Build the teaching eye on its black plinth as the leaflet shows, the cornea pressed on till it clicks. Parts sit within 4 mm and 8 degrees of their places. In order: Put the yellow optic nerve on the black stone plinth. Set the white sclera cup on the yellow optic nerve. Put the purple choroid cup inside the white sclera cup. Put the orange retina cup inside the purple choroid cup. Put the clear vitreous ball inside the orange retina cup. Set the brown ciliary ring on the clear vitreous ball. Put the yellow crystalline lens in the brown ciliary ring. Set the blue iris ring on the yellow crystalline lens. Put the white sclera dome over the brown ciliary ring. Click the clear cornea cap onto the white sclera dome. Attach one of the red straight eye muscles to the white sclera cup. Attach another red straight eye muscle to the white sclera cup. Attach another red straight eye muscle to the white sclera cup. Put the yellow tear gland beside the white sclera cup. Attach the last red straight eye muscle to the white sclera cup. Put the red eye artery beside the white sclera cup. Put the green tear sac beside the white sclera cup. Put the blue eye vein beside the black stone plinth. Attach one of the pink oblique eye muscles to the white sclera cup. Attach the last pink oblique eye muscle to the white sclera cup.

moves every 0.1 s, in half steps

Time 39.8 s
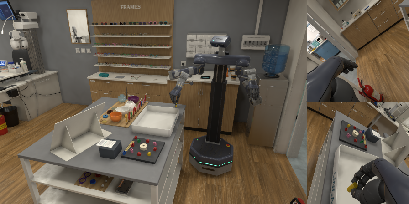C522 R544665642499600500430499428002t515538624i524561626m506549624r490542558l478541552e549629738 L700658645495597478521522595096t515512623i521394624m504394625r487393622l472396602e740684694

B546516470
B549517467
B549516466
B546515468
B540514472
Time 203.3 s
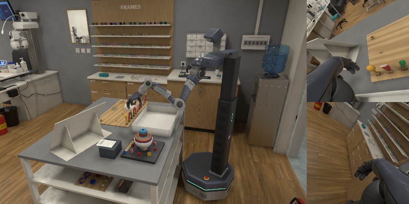C522 R601641804490599511432485571054t515512625i524581625m506581626r490541566l479539560e695624797 L459668637500600501600500507082t515502625i523404626m506404626r490460566l479461559e548662630

L479506600500506500500e478494525
L478506598e476494529
L478508598500506502500e473492532
L479508600500506502500e475490535
L479510600502506500500e472488536
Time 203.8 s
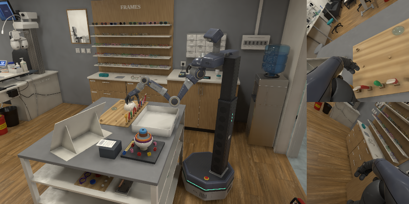C522 R601641804490599511432484571054t515512625i524581625m506581626r490541566l479539560e695624797 L453670665500600501600500502082t515502625i523404626m506404626r490460566l479461559e541659638

L480510598500506500500e470484538
L480512598500506500500e472482540
L480512598500506502500e472480542
L480514598500506502500
L480514598500506502500
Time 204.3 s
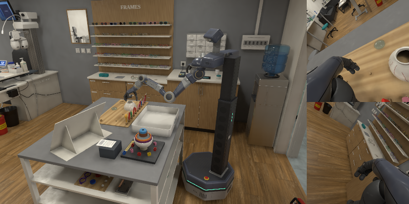C522 R601641804489599511432484571054t515512625i524581625m506581626r490541566l479539560e696624797 L446674692500600500600500496082t515502625i523404626m506404626r490460566l479461559e533654649

L480516598
L480520596502504502500
L480524594502506502500
L481528588500506500500
L482532580500506500500
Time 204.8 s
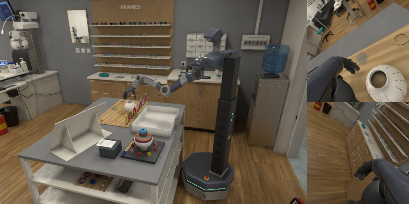C522 R601641804489599511432484571054t515512625i524581625m506581626r490541566l479539560e696624797 L440681718501600500600499492082t515502625i523404626m506404626r490460566l479461559e527646665

L487534561502504502500
L493534537
L498524514
L500508502
hold
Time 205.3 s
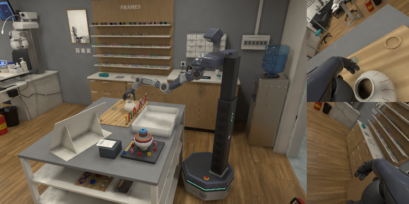C522 R601641804489599511432484571054t515512625i524581625m506581626r490541566l479539560e696624797 L439688726500600500600500491082t515502625i523404626m506404626r490460566l479461559e527642673

hold
L503510496m500501500
L503522496t500496500i500504500m500505500
L503524496
L503520496m500505500
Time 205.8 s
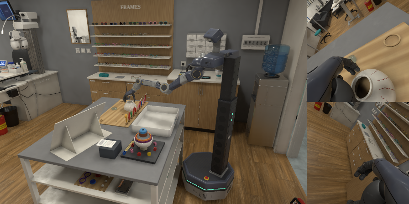C522 R601641804489599511432485571054t515512625i524581625m506581626r490541566l479539560e696624797 L439692726500600501600500491075t516498625i523408626m506409625r490460566l479461559e527643673

Lt499497500i500503500m500505500
L502502498t499497500i500503500m500505500
Lt500497500i500503500m500505500
Lt500497500i500503500m500505500
Lt500497500i500503500m500505500
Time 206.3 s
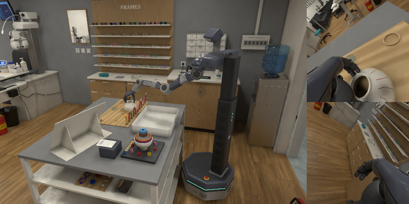C522 R601641804489599511432485571054t515512625i524581625m506581626r490541566l479539560e696624797 L439693726500600501600500491065t515494625i523412626m506416626r490460566l479461559e527643674

Lt500497500i500504500m500505500
Lt500497500i500504500m500500499
Lt500497500i500504500m500499500
Lt500497500i500504500
Lt500497500i500504500
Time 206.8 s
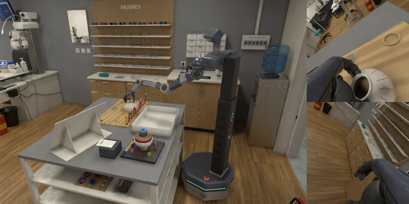C522 R601641804489599511432485571054t515512625i524581625m506581626r490541566l479539560e696624797 L439693726500600500600500491058t515490625i523418626m506417625r490460566l479461559e527643673

Lt500496500i500504500
Lt500501500i500505500
Lt500497500i500502500m500502500
Lt501489499i500505499m500506499r500500498l500499498
Lt501481498i500507499m500509498r500500497l501500497
Lt501481498i499508499m500508498l501499497
Lt501480497i499510499m500510498r500500497l501499497
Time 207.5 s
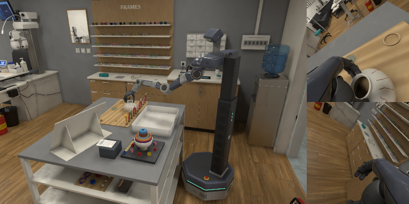C522 R601641804489599511432485571054t515512625i524581625m506581626r490541566l479539560e696624797 L439693726500600500600501491053t515488625i524420625m506419625r490460563l479461556e527643673

Lr500500497
Lm500510498l500500498
Lr500500497l500500498
hold
L503500496r500499497l500499498
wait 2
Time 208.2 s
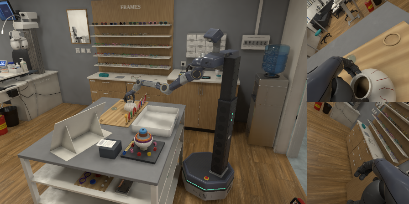C522 R601641804489599511432485571054t515512625i524581625m506581626r490541566l479539560e696624797 L439693725499600501600501490053t515488624i524420625m507419625r491459558l479459552e528644673

L503474496r499499499l500499499
L503448494
L504426486500500500500
L505418477i499511498r500499499e485484480
L509416467
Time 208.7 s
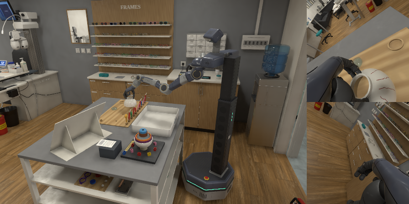C522 R601641804489599511432485571054t515512625i524581625m506581626r490541566l479539560e696624797 L439680723499600500600501491053t515488624i524420625m507420625r490458557l478458551e526642670

L511422455500498500500
L515432440500496498500
L519438428500496498500
L520444416500496500500
L522448408500494500500
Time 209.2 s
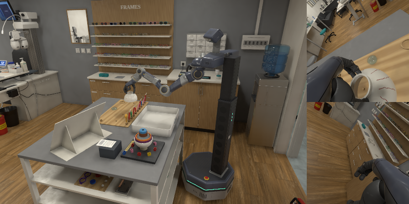C522 R601641804490599511432485571054t515512625i524581625m506581626r490541566l479539560e696624797 L443661706499600500600501494053t515488624i524421625m507420625r490458556l478458551e525644659

L522454402500494498500
L525460401498494498500e506506446
L525466399
L523470396500496500500
L525474397500494500500
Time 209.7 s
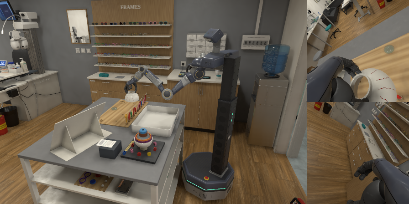C522 R601641804490599511432485571054t515512625i524581625m506581626r490541566l479539560e696624797 L449651679499600500600501499053t515488624i524421625m507420625r490458556l478458551e528647645

L525478397500494498500t502480497
L525482397500494498500
L526484395500494500500
L526486395498494500500e521504453
L526488395498494500500e521500453
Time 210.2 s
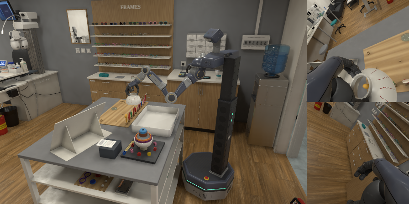C522 R601641804490599511432485571054t515512625i524581625m506581626r490541566l479539560e696624797 L455647653499600500600500504053t515488624i524421625m507420625r490458556l478458551e534650632

L526488395500494500500
L526492395500494498500
L526494395500494500500
L526494395500494500500
L528496395500494500500
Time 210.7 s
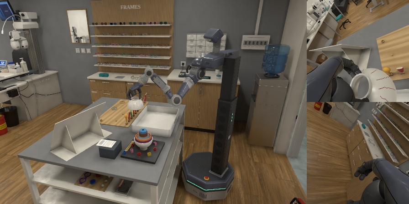C522 R601641804490599511432485571054t515512625i524581625m506581626r490541566l479539560e696624797 L462645621500600500599500510053t515488624i524421625m507420625r490458556l478458551e540650621

L528496395500494500500
L526498395498494500500e524492463
L526500395498494500500e524488461
L527502397500494500500
L527502397500494500500
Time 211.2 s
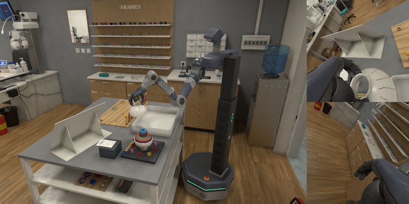C522 R601641804490599511432485571054t515512625i524581625m506581626r490541566l479539560e695624797 L469646592500600500599500516053t515488624i524421625m507420625r490458556l478458551e547648612

L527504397500494500500
L526504395500494502500
L526508395498494502500
L527508397498494502500
L527512401500494500500
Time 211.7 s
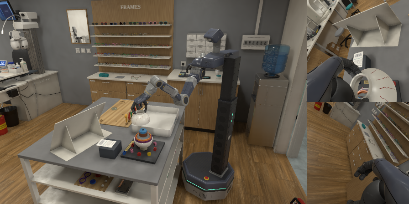C522 R601641804490599511432485571054t515512625i524581625m506581626r490541566l479539560e695624797 L475648566500600500598500520053t515488624i524421625m507420625r490458556l478458551e551642603

L524514406500494500500
L521516424498494500500
L516518448
L508532473
L505548493
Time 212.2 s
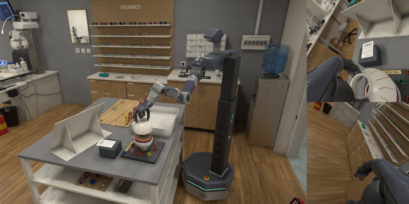C522 R601641804490599511432484571054t515512625i524581625m506581626r490541566l479539560e695624797 L479654545500600500597500524053t515488624i524421625m507420625r490458556l478458551e553637599

L504554503
L502544502
L502524500
hold
L504496501500500502500
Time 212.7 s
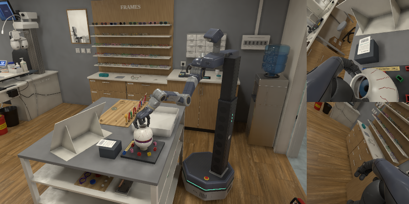C522 R600641804490599511432485571054t515512625i524581625m506581626r490541566l479539560e695624797 L479664545500600500597500524053t515488624i524421625m507420625r490458556l478458551e554642601

hold
hold
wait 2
L504496503
Lt503480497i498511499e507498495
hold
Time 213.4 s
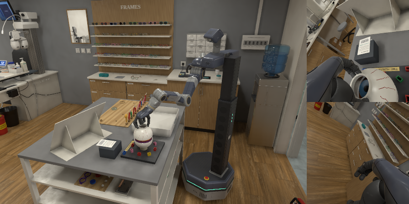C522 R600641804490599511432485571054t515512625i524581625m506581626r490541566l479539560e695624797 L480664546500600500597500524053t516488624i524421625m507420625r490458556l478458551e555642601

hold
hold
hold
L504502503496500501500t500481497
L504506503492500501500e500520514
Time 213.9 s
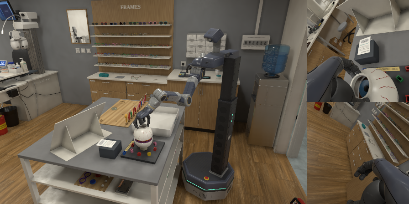C522 R601641804490599511432485571054t515512625i524581625m506581626r490541566l479539560e695624797 L480664546500600499597500524053t517488624i523420625m506420625r490458556l478458551e555643601

L504508503494500501500e496518514
L504506501e497510510
L504508501e497506506
L504510501e497504506
L504510501
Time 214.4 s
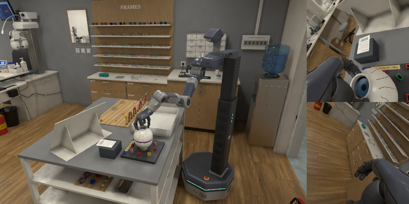C522 R601641804490599511432485571054t515512625i524581625m506581626r490541566l479539560e695624797 L480668546499600496597502524053t516488624i523420625m506420625r490458556l478458551e554646604

L502508500
L502508500
L504508501
hold
Lt500480498m500509499
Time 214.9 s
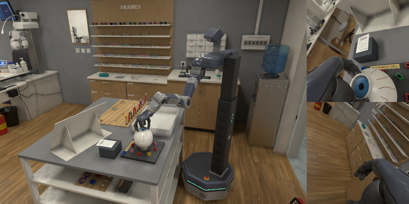C522 R601641804490599511432485571054t515512625i524581625m506581626r490541566l479539560e695624797 L480670546499600496597502524053t516488624i523421625m506420625r490458556l478458551e555647604

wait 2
L502502498t500490499i500505499m500505499
Lt500500499i500501500m500500499
Lt500501500i500498500m500498500
L502502500t500502500i500497500m500497500
Lt500503500i500496500m500496500
Lt500507500i500492500m500492500r500501502l500501501
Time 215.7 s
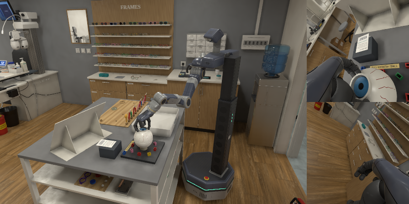C522 R601641804490599511432485571054t515512625i524581625m506581626r490541566l479539560e695624797 L480670546499600496597502524059t516491624i524417625m506417625r490458556l478458551e555647604

Lt500515500i500485500m500487500r500501504l500500503
Li500488500m500489500l500501504
Lt499506500m500493500r500501506
Li500499500l501503504
Lr500501505l501502503
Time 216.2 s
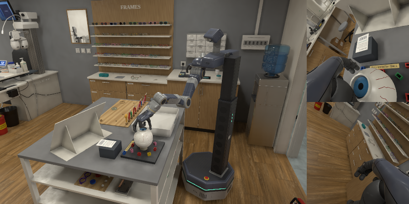C522 R601641804490599511432485571054t515512625i524581625m506581626r490541566l479539560e695624797 L480670546499600496597502524086t515504624i524403626m506404625r490459563l478460556e555647604

Lt500499500r500500502l501501503
L502486498r500500502
L502466500
L499458510l500500501
L492466527
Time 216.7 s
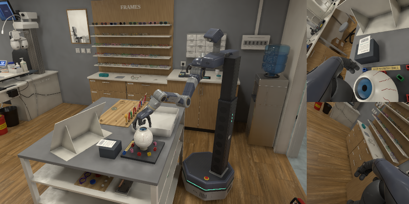C522 R601641804490599511432484571054t515512625i524581625m506581626r490541566l479539560e695624797 L479665547499600496597502524085t515503624i524403626m506403625r490460566l479461559e554645604

L479480549
L467490572502498500500
L459496587
L456500593
L456502595502500498500
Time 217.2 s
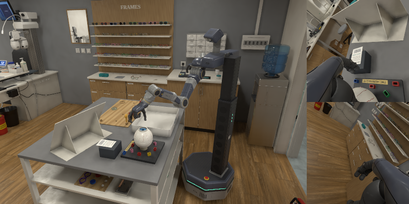C522 R601641804490599511432485571054t515512625i524581625m506581626r490541566l479539560e695624797 L470663567499600496597502525085t515503624i524403626m506403625r490460566l479461559e550650611

L456504595502498498500
L456506593e483512530
L458506591
L464506578502500500500
L473504561
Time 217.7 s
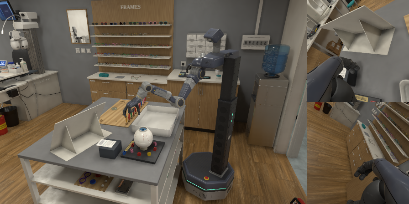C522 R601641804490599511432485571054t515512625i524581625m506581626r490541566l479539560e695624797 L457664591500600497596501526085t515503624i524403626m506403625r490460566l479461559e545653620

L485502536
L496500516
hold
hold
hold
B501498500
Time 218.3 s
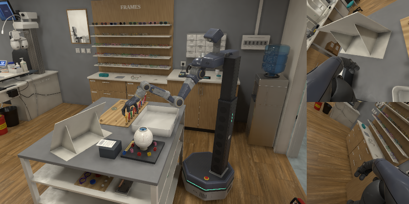C522 R601641804490599511432484571054t515512625i524581625m506581626r490541566l479539560e696624797 L455665596500600498596501526085t515503624i524403626m506403625r490460566l479461559e544654622

B503493502
L502498500 B506485504
B509477506
B512469508
B515463510
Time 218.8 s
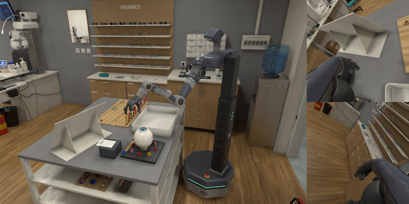C522 R602641813489599511431484570054t515512625i524581625m506581626r490541566l479539560e697624808 L460665602500600498596501528085t515503624i524403626m506403625r490460566l479461559e548654630

B518457511
B521451512
B523446514
B524443515
B525440516
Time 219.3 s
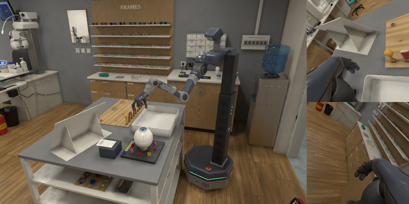C522 R604641840489599511427485567054t515512625i524581625m506581626r490541566l479539560e699624839 L473665622500600498595501533085t515503624i524403626m506403625r490460566l479461559e560654654

B526437517
B527436517
B527436516
B527437516
B526438516
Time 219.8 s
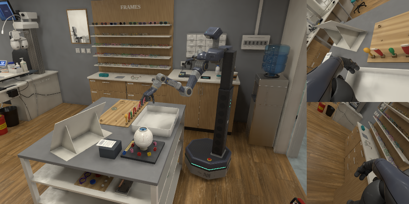C522 R605641874488599510423485562054t515512625i524581625m506581626r490541566l479539560e700624879 L488665649500600498592501539085t515503624i524403626m506403625r490460566l479461559e573654685

B524441516
B523445515
B521450513
B519455512
B516460510
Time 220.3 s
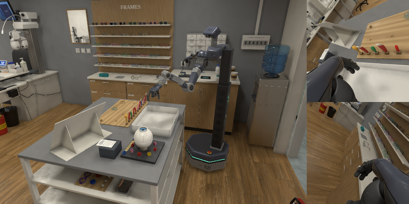C522 R605641900488599509420485558054t515512625i524581625m506581626r490541566l479539560e699624912 L499665669500600498590501543085t515503624i524403626m506403625r490460566l479461559e582654712

B513467508
B510474507
B508482505
B505490503
B503497501
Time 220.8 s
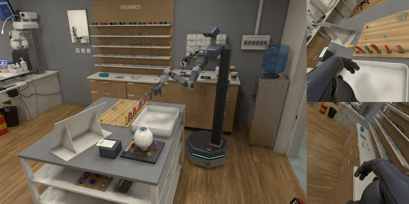C522 R604641915487599509419485556054t515512625i524581625m506581626r490541566l479539560e698624927 L504664681500600498589501546085t515503624i524403626m506403625r490460566l479461559e586654724

B506502501
B515504503
B524506505
B533508506
B540510507
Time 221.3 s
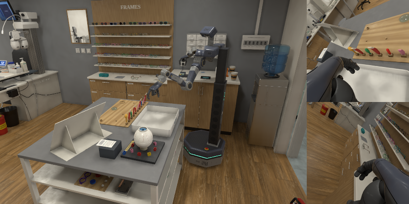C522 R595641915487599509418484555054t515512625i524581625m506581626r490541566l479539560e686624930 L498665680500600498588501547085t515503624i524403626m506403625r490460566l479461559e577654725

B546512509
B551513510
B555514510
B557514511
B557515511
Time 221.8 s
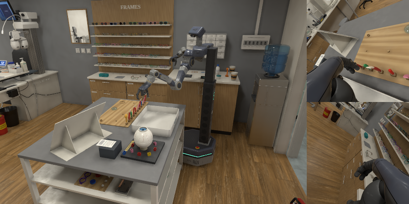C522 R559641920487599508416484552054t515512625i524581625m506581626r490541566l479539560e653624938 L472665682500600498587501550085t515503624i524403626m506403625r490460566l479461559e551654729

B557515511
B555514510
B551513510
B546512509
B541510508
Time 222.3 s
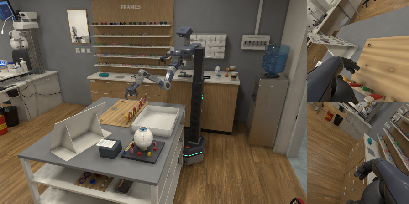C522 R525641923487599508414485548054t515512625i524581625m506581626r490541566l479539560e619624944 L447665681501600498585501553085t515503624i524403626m506403625r490460566l479461559e525654732

B534508506
B526507505
B517505503
B508502502
hold
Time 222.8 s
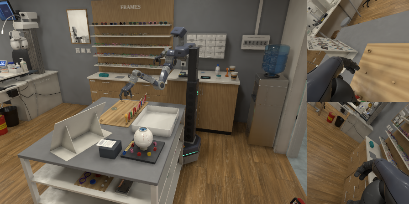C522 R511641923487599508413485547054t515512625i524581625m506581626r490541566l479539560e604624946 L437665681501600498584500555085t515503624i524403626m506403625r490460566l479461559e514654733

hold
hold
hold
hold
hold
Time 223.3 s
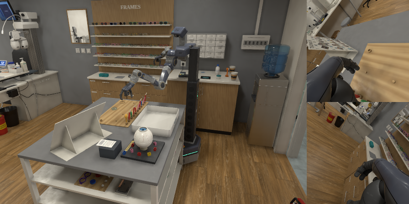C522 R511641924487599508413485547054t515512625i524581625m506581626r490541566l479539560e604624946 L437665681501600498584501555085t515503624i524403626m506403625r490460566l479461559e514654733

hold
hold
hold
L488510516
L471526532
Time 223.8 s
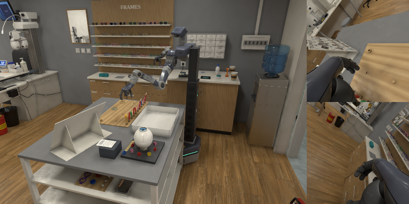C522 R512641924486599508413484547054t515512625i524581625m506581626r490541566l479539560e604624946 L436666682500600498584501555085t515503624i524403626m506403625r490460566l479461559e513654733

L456540548
L448546555
L444550559502498501500
L442552563
L440552562
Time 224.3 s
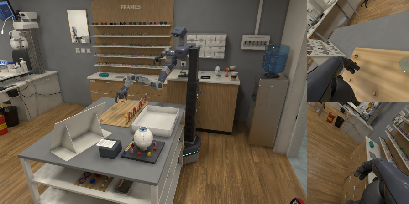C522 R511641924487599508413485547054t515512625i524581625m506581626r490541566l479539560e604624946 L421679697501600499583500555085t515503624i524403626m506403625r490460566l479461559e509657741

L440554562
L442552563
L442552563502498501500
L444550559
L448546555
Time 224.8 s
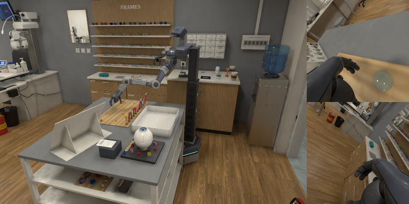C522 R511641924487599508413484547054t515512625i524581625m506581626r490541566l479539560e604624946 L405694714501600500583499556085t515503624i524403626m506403625r490460566l479461559e501656749

L458534544
L471524531
L488510516
L500502504
hold
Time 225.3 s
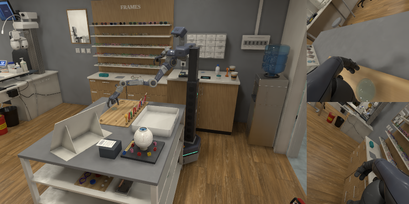C522 R511641924486599508413485547054t515512625i524581625m506581626r490541566l479539560e604624946 L398700721501600500583500556085t515503624i524403626m506403625r490460566l479461559e496653752

hold
hold
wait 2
L501498498
hold
hold
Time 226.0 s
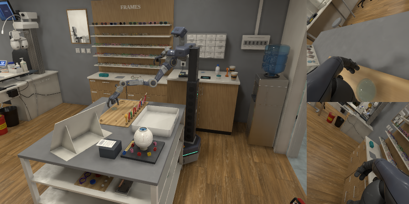C522 R511641924487599508413485547054t515512625i524581625m506581626r490541566l479539560e604624946 L398700721500600500583500556085t515503624i524403626m506403625r490460566l479461559e496653752

hold
L507514499t500495500i500504500m500505500
L511530496501500503500
L511534496i500504500m500505500
L505528498t500496500i500504500m500505500
